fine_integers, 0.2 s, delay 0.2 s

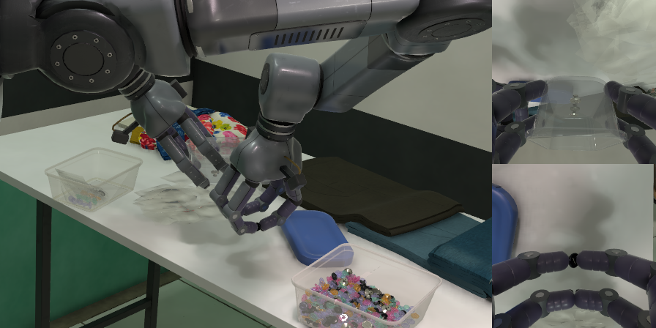R 470 -467 56, 19 10 -98, -50 87 0, 6, tips 22 -13 155, 22 12 156, -22 8 155, -22 -8 155. L 584 -399 114, 10 -67 -73, 99 14 0, 60, tips 23 41 175, 22 -38 175, -22 -44 175, -22 47 175. Camera -743 -306 626, 93 -11 -36, -8 -99 10
47011,-46729,5588,-7525,28353,776,637,2217,-1330,15532,2211,1228,15630,-2211,822,15542,-2211,-824,15527,58368,-39905,11378,16388,18855,-6427,6026,2273,4140,17509,2211,-3806,17516,-2211,-4366,17541,-2211,4739,17547

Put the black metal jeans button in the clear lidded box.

49122,-46246,13534,-6571,28591,739,0,2217,-1222,15482,2211,917,15402,-2211,688,15480,-2211,-675,15462,58360,-39867,11425,16377,18845,-6430,4567,2184,1744,16906,2511,94,16216,-1911,-166,16241,-1911,239,16147
